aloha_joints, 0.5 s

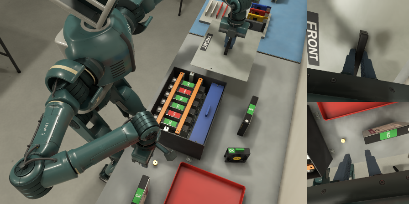R joints 120 73 -107 125 -76 95 -128, 347 -299 192, 0 0 -100, 0 -100 0, 32. L joints 107 62 -100 99 -81 94 -55, 459 335 184, 0 0 -100, 100 -2 0, 14. Torso joints 368. Base. Camera 514 -627 1017, -23 54 -81, 92 39 -1
[1.874, 1.088, -1.747, 1.723, -1.421, 1.641, -0.960, 0.12, 2.088, 1.280, -1.863, 2.189, -1.335, 1.655, -2.240, 0.29, 0.368, 0.000, 0.000, 0.000]

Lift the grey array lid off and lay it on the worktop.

[1.640, 1.125, -1.825, 1.646, -1.562, 1.376, -1.069, 0.00, 2.088, 1.282, -1.863, 2.191, -1.336, 1.655, -2.240, 0.29, 0.368, 0.000, 0.000, 0.000]
